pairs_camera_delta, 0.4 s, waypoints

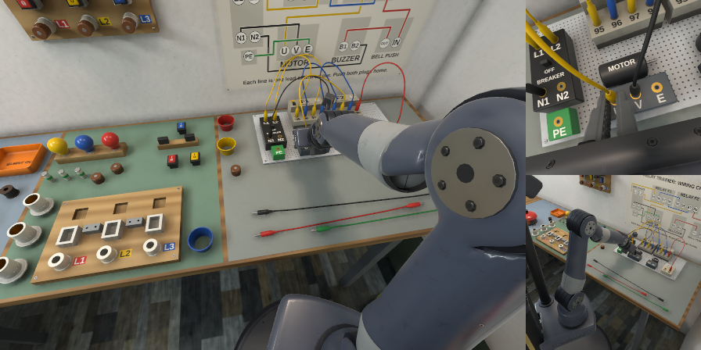R 127 -99 698, -9 -3 100, 99 -10 8, 10. Base. Head 20 52. Camera 545, 0 -61 -79

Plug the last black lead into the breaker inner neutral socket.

position x=+0 y=+0 z=-2 rotation rx=+0.1 ry=+0.1 rz=+0.0 grip=+15 | base forward=+0 left=+0 turn_left=+0.0
